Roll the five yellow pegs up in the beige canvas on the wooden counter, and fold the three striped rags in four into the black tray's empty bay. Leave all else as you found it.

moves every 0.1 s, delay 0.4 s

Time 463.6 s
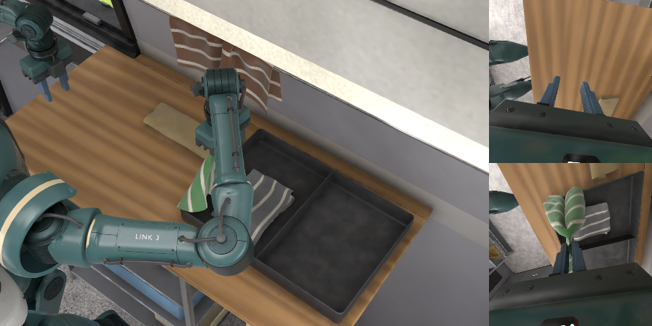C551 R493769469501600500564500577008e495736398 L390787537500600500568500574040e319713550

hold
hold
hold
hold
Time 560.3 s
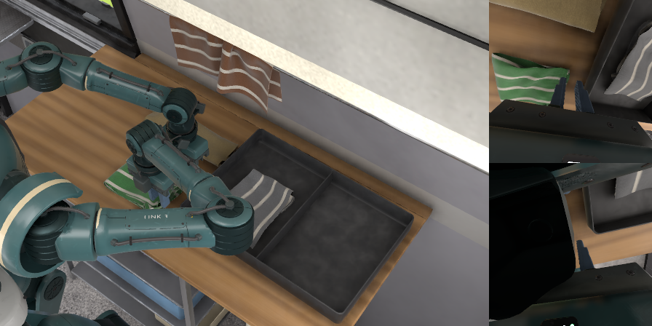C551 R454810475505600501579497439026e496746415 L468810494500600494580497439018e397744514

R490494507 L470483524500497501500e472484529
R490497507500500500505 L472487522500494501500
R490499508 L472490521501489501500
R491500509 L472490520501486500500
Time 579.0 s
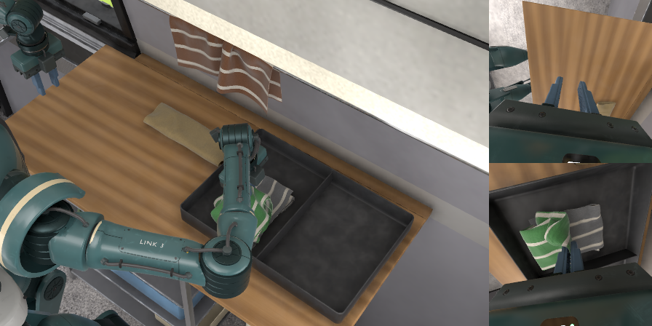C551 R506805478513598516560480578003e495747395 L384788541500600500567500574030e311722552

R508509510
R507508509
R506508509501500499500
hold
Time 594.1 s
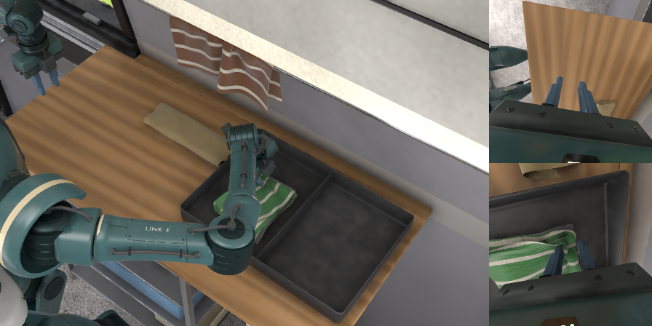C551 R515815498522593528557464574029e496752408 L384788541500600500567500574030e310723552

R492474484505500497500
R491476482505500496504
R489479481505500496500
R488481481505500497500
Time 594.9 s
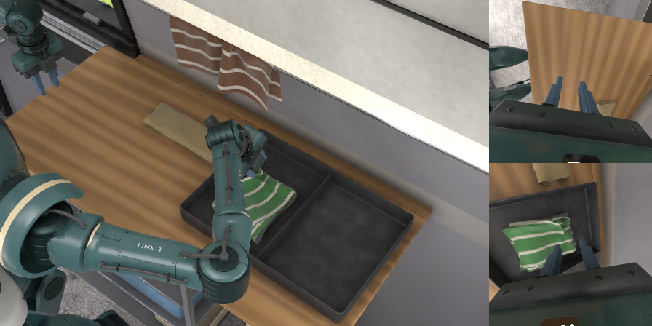C551 R509793486531587539553450569035e494745391 L384788541500600500567500574030e310723552

hold
hold
hold
R500500501
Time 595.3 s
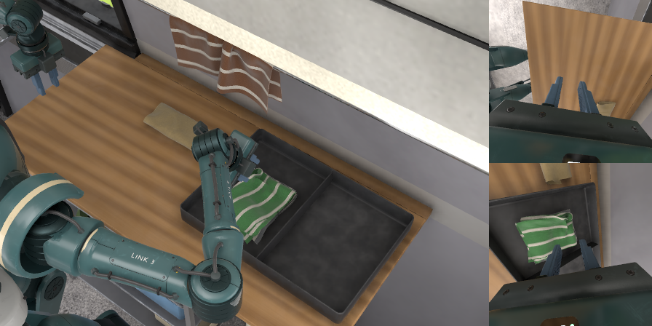C551 R506788480534584543551446567035e491744382 L384788541500600500567500574030e310723552

R499500502 B499499500
R499500503 B499498500
R498500503 B498497500
R498500504 B497496500
R498500505 B497495500
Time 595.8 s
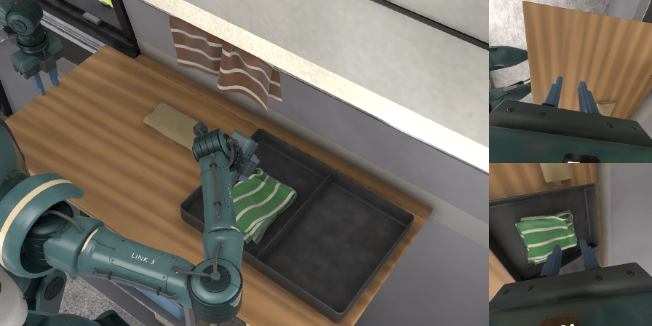C551 R506789481533584543551445567035e491744382 L384788541500600500567500574030e310723552

R498499506 B497494500
R497500508 B496493500
R497500508e503497509 B496493500
R497500508 B495492500
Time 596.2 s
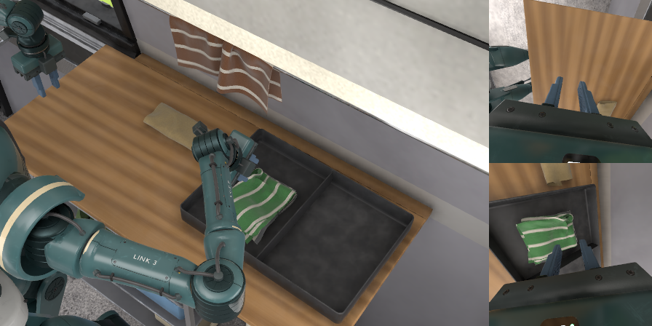C551 R505789481533584543551446567035e492744382 L385788540500600500567500574030e311723550

R496500510 B495491500
R496501510 B494490500
R496500511 B494490500
R495500512 B493490500
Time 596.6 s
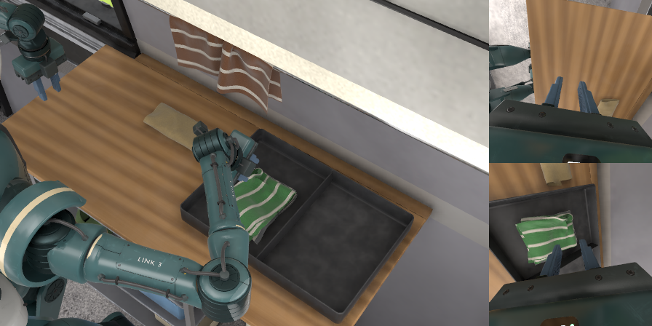C551 R505788481533584543551445567035e495744382 L386787536500600500567500574030e312723547

R494500513 B493489500
R494500513 B493488500
R495500514 B493487500
R494500514 B492487500
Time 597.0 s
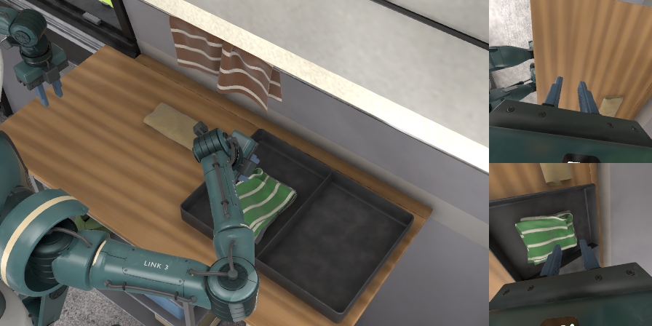C551 R505788481533584543551445567035e498744383 L388788532500600500567500574030e314723543

R494500514 B492487500
R494500515 B492487500
R493500516 B492486500
R493500516 B491486500
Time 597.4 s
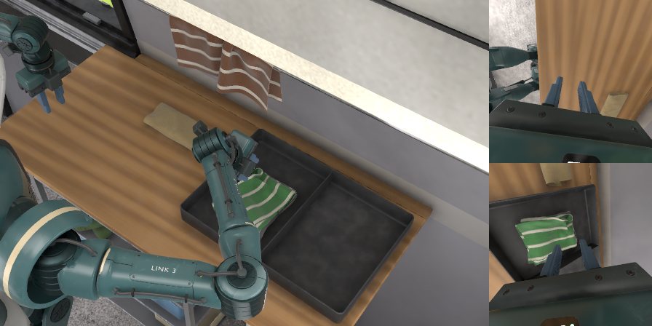C551 R505789481533584543551446567035e501745384 L390788526500600500567500574030e316723537

R494500515 B491486500
R494499516 B491486500
R493500516 B491485500
R493500516e499498518 B491485500
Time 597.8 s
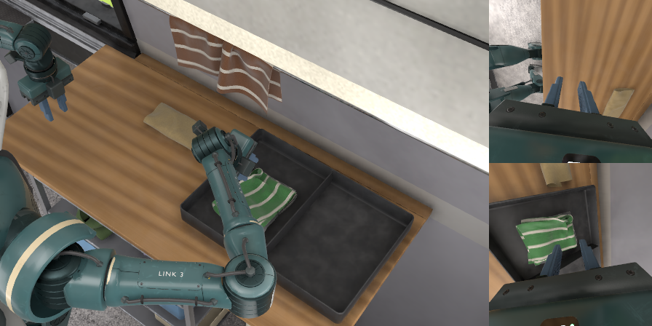C551 R505789481533584543551446567035e504745384 L393788519500600500567500574030e319723531

R494500516e499496517 B491485500
R493500516 B491486500
R493500516 B492486500
R493499516 B492486500
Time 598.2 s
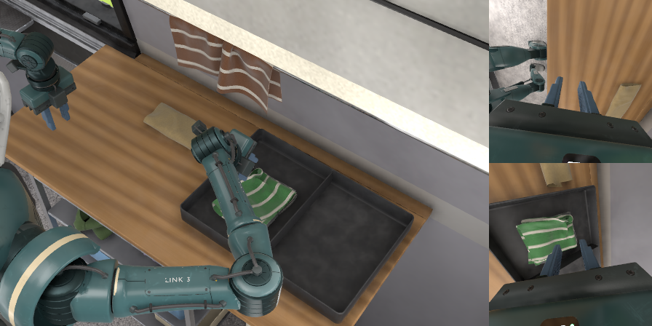C551 R505788481533584543551446567035e507746385 L396788512500600500567500574030e321723524

R494500515 B492486500
R494500515 B491486500
R494500515 B492486500
R494500514 B492487500
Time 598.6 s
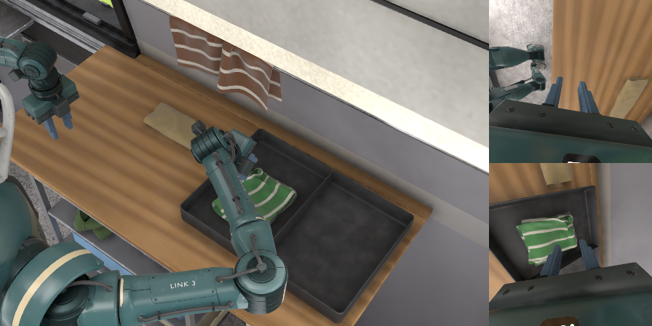C551 R505788481533584543551445567035e509745386 L398788505500600500567500574030e324723517

R494501513 B492488499
R494500513 B493488499
R495500513 B493488500
R495500512 B493489501
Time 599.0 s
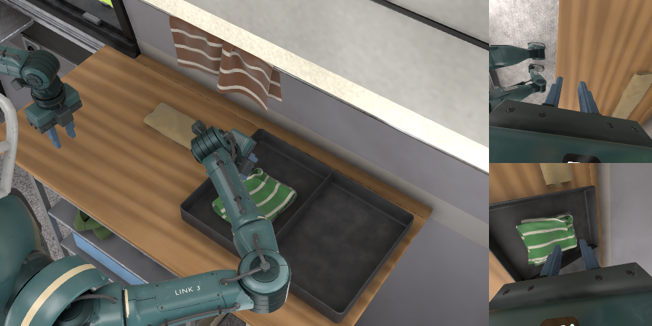C551 R505788481533584543551445567035e510745387 L401788500500600500567500574030e327723510

R495500511 B494490500
R495499511 B494491500
R497500510 B495491500
R496500509 B495492500
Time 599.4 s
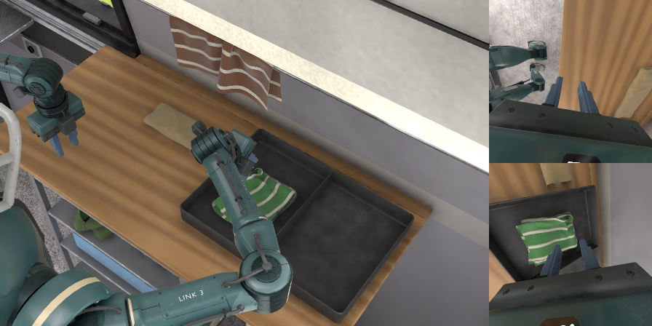C551 R505789481533584543551446567035e511745387 L403788493500600500567500574030e329723505

R497500508 B496493500
R497500507 B496493500
R497500506 B496494500
R498500505 B497495500
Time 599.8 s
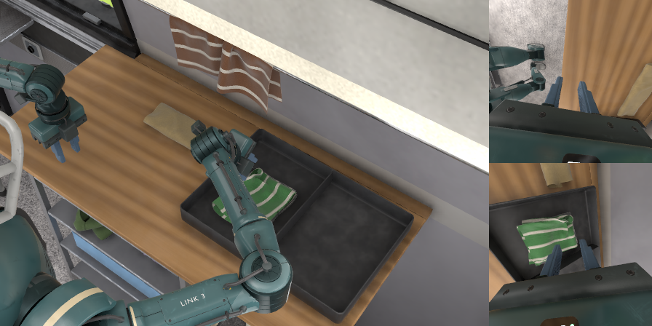C551 R505788481533584543551446567035e511745387 L405788489500600500567500574030e331723500

R498500505 B498496500
R498500504 B498497500
R499500503 B498498500
B499498500
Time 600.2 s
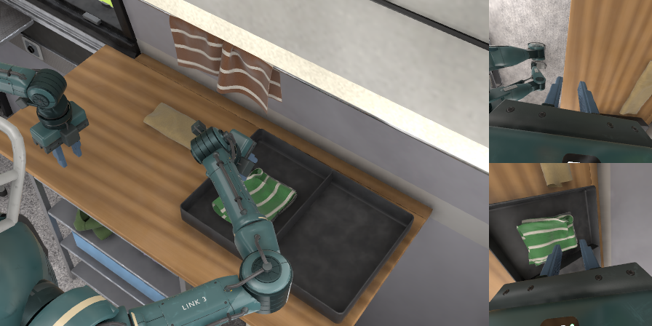C551 R505788481533584543551446567035e511745387 L406788486500600500567500574030e332723497

hold
hold
hold
hold
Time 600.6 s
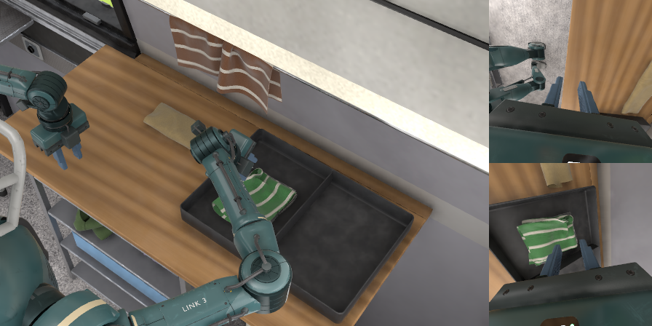C551 R504788481533584543551445567035e511745387 L407788484500600500567500574030e333723495

R500499499502500499500 L504499503503500498500
R500497498504500497500 L509498506506499495500
R499497498505500496500 L511497507508499493500
R499497498505500496500 L510497507509499493500
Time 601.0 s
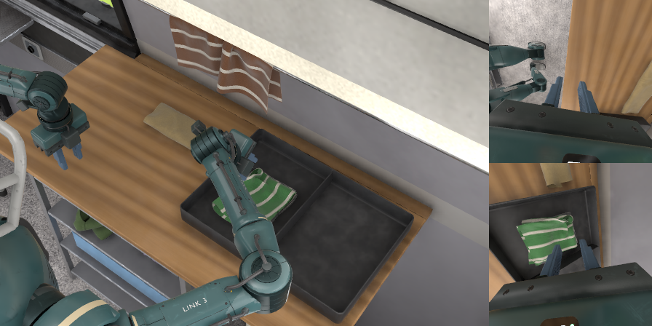C551 R505788481533584543551445567035e511745387 L407788484500600500567500574030e333723495

R500497498506500496500 L511497507509499493500
R500496498506500495500 L512496508509499493500
R500496497506500495500 L512496508510500492500
R499495497506500495500 L512496509510500492500
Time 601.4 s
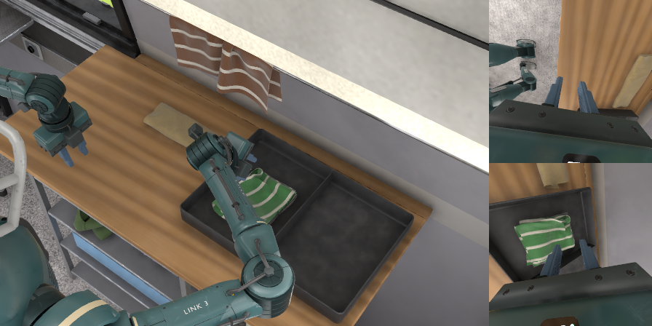C551 R504787481537579548548439563035e512746385 L410787487508599510566488574030e333722495

R499495497507500495500 L512496509510499492500
R499496497507500495500 L513496508511499491500
R499496497507500495500 L513496508511499491500e503498500
R499494497507500495500 L513495509511499491500e505497500
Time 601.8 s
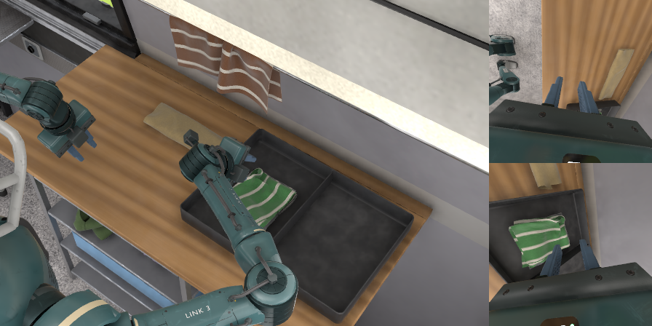C551 R504786480542573554544432558035e513747382 L415785490517596522563472572030e333722495

R499494497507500495500 L513494509512499491500
R499494497508500494500 L513495508512499491500
R498495496508499494500 L513494507512499490500
R499494496508499494500 L513494507512499490503
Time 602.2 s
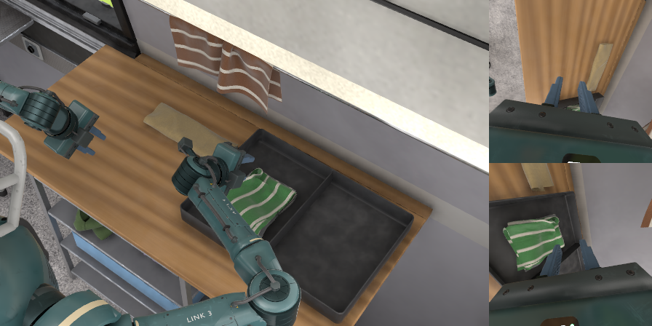C551 R504783478548562562538422549035e514748379 L421783494530587539556451566030e334722495

R499493496509500494500 L512494507512499490500
R499494496509501493500 L512494507512500490500
R498494496509500493500 L512493507512500490500
R499493496509500493500e501502496 L512493506512500490500
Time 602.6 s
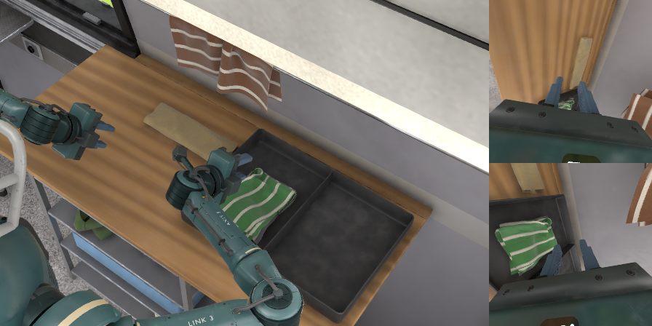C551 R503781476552550569530413540035e515750376 L427781497541573554547432556030e337723496

R499493495508500493500e501502496 L512493505512500490500e512505502
R498492496508500494500 L511493506513499490500
R499494496509500494500 L511492506513499490500
R499494497509500493500 L511493505512500490500
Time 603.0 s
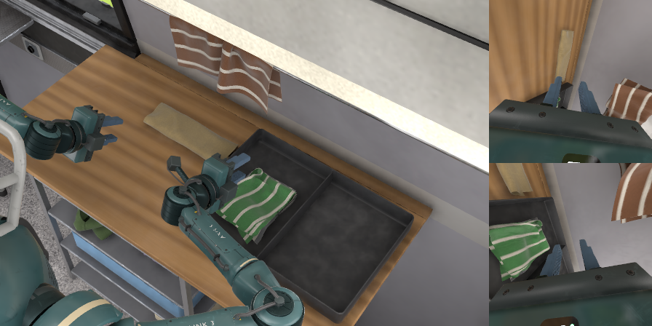C551 R503778475557534575521406527035e515753373 L432778500551555566535417543033e340726497

R498493497508500493500 L510493505512500490500
R499493497508500494500 L509493506512500491500
R500493497509500493500 L509493505512500491500
R499494497510500493500 L508493505511500491500
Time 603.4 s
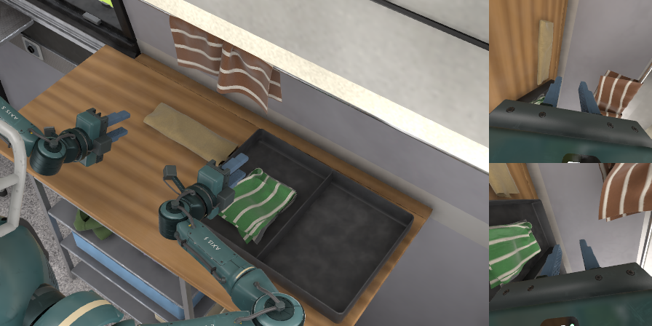C551 R502775473559518578511402515035e516754371 L437775503557534575521406526033e346729498

R499494498509500493500 L507494504511500491500e511507501
R499494498509500493500 L507493504511500492500
R499493498509500493500 L507493504511500492500
R499494498508500494500e499502502 L506494504511500492503
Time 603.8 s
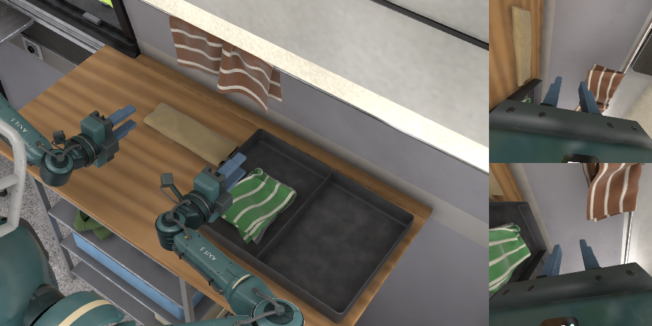C551 R502772472560504580502400504035e515757370 L441772505560514579509401511033e351734499

R499495498508500494500 L506495504510500492500e508514500
R500494498508500494500 L506494504509500493500e503517501
R499495499507500494500e500502500 L505495504509500493500e504515500
R499495499507500495500e498505502 L504495504509500493500e504513500
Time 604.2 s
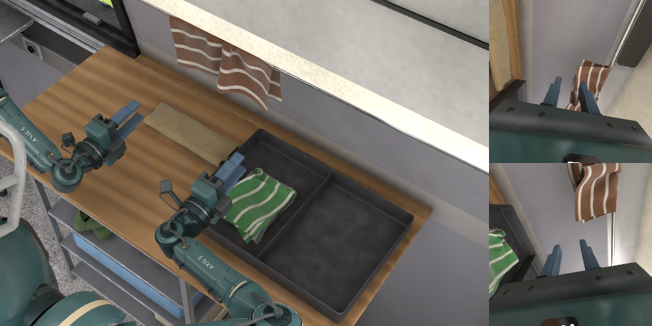C551 R501769471560485579491401488035e515761370 L444769507560490579494400492033e355737499

R500496499507500495500e498505502 L504496503508500494500e504512500
R500496499506500495500 L503496502507500495500e502513499
R499497499 L502497501505500497500
R499499499501500500500
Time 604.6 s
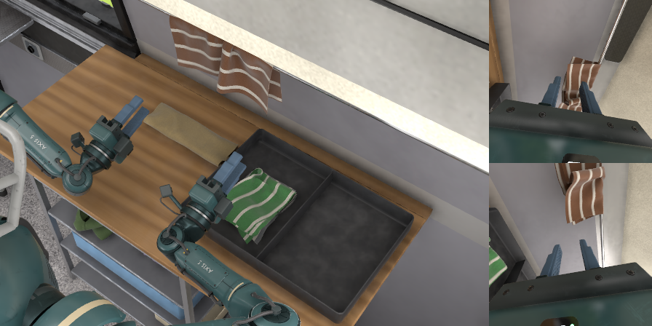C551 R501766470558471576482404477035e514762371 L447766509558472576483404478036e358744499

hold
hold
R502499506501500499503 L504499504501500499500
R504498513502500498504 L508498508502500498503
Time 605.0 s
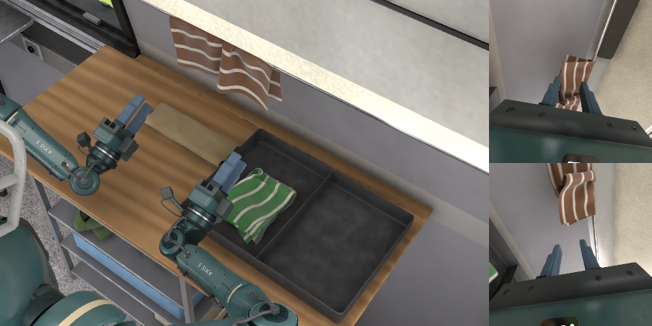C551 R501765470556463574477407471035e514763372 L448765509556463574477407470036e359748499

R505498517503500498500 L511497511502500498500
R505497517503500498500 L512497511502500498504
R505496518503500498500 L513497512503500498500
R506496519503500498505 L514496513503500498500
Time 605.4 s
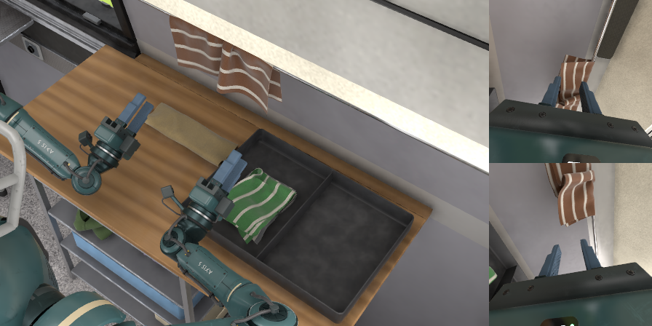C551 R501765471556461573477408469039e513763373 L449765511556461573476408469036e360749499

R507496519503500498500e495497515 L514496514503500498500
R507496519503500497500 L514496515503500498504e511498498
R508496519503500497500 L514496515503500498500e514499497
R508496519503500498500 L515495515504500497500
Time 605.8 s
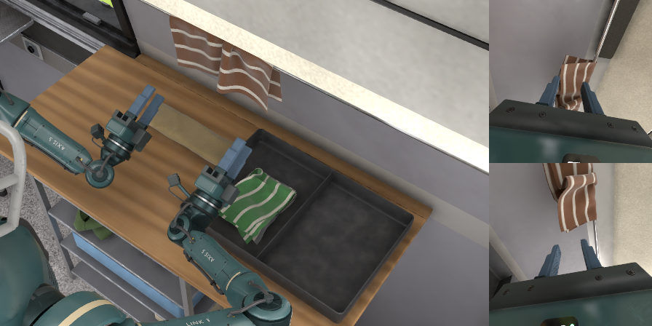C551 R504763479554456571474410465043e511764378 L455763516554456572474410465041e363750498

R508495519503500498500 L515495515504500497500
R509496519503500497500 L514495516503500498500
R509495517503500497500 L513495515503500498500
R509495516503500498500 L512495514503500498500
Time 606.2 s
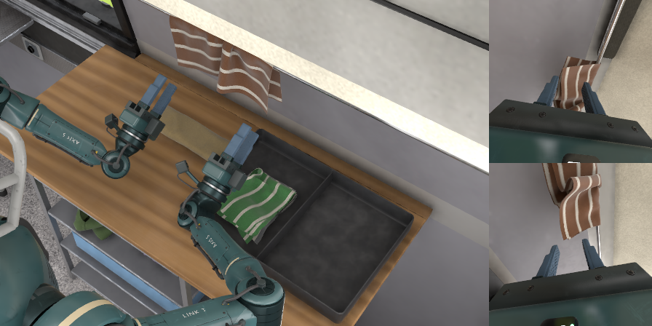C551 R507761487553450569470413460044e509764385 L461761522553451569470413461045e368750497

R509493514 L511494514502500498500
R510492513501500499500 L510492513
R509492511 L508491511
R507492509 L507491509501500500500e507493498
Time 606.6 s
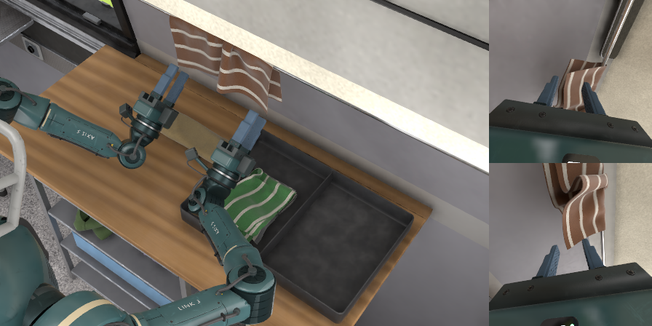C551 R511759495551445566466417456044e505764391 L467759529550445566467417456045e374751495

R504495506500500500500 L504495506e506497499
Re499497503 Le502499500
L500500500
hold
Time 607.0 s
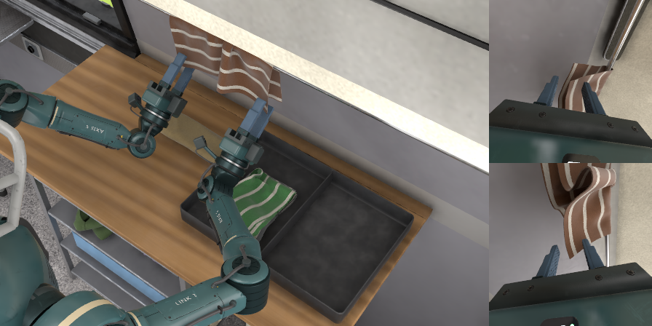C551 R515756501550443565465418455044e503763395 L471756535550443566466418455045e378752494

hold
hold
hold
R500499499500500500490 L499499499500500500489
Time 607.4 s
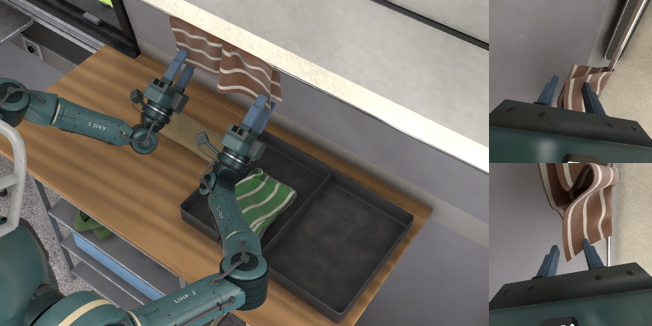C551 R516755502550443565465418455044e502762396 L472755536550443565466418454045e379750493

R499499498500500500479 L499499499500500500477
L499498499
R499499499501500500479 L499499498500500499475
R499499498 L499499498
R499499498500500500485 L499499498500500500482
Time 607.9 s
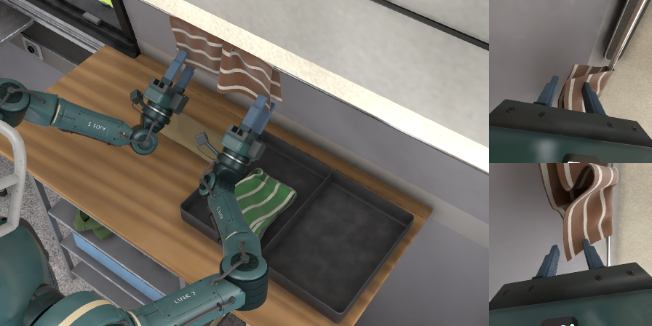C551 R516755502550443565465418455042e502762396 L472755535550443565466418454045e379750493

R499499498 L498498499
L498499499
R499500499
hold
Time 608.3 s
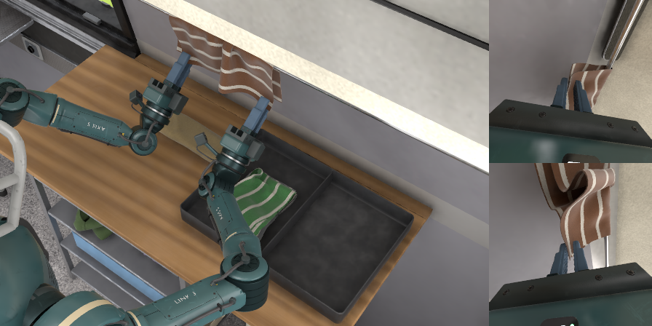C551 R515754501550442565465418454012e503762396 L472755535549442565465418454011e379750493

hold
hold
hold
hold
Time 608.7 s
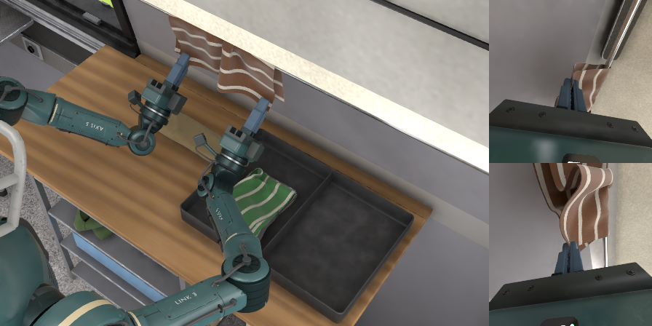C551 R515754500550443565465418454002e503762395 L471754534549442565465418454002e378750494

hold
R496497491497500502500 L493497493497500502500
R493494481495500504500 L484494485495500504500
R491490474494500504500 L480491481494500505500
R491491474494500504500 L480492482494500505500e476483508
R491491475493500505500e514487477 L480492482493500505500
R490491475493500506500 L480491482493500505500
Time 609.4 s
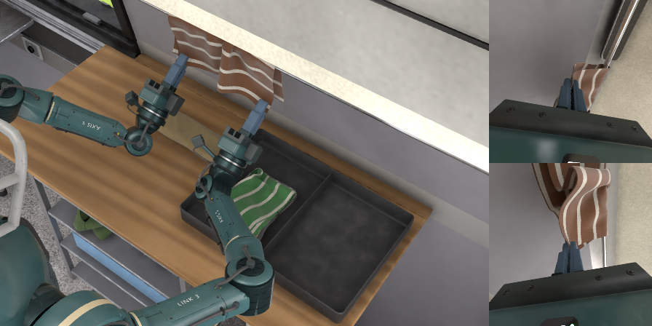C551 R514753498551446567467416457002e504761393 L469753532551446567467416457002e376749495

R489490475492500506500 L479490482492500506500
R489490475491500507500 L480490482491500507500
R489489474490500508500 L480490481490500507500
R489488474490500508500e507484482 L479493479489500508500e477484500
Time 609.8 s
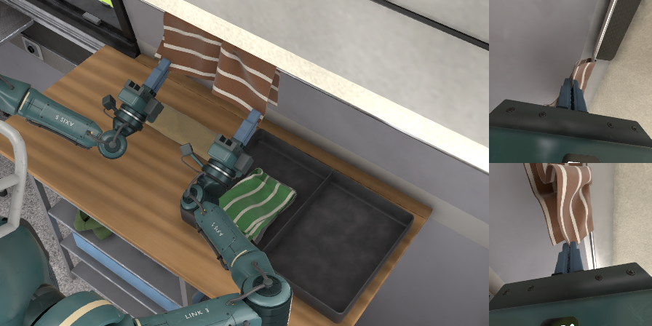C551 R509750486554457572474410466002e511757383 L460750524555457572474410466002e365742498

R488489475490500508500e506483485 L477497476488500509500e478484499
R487489475490501508500e504484487 L475500472487500510500e481486497
R486490475489501508500 L475499471488500509500e483488497
R488493479489500509500 L482495480489500508500e486485496
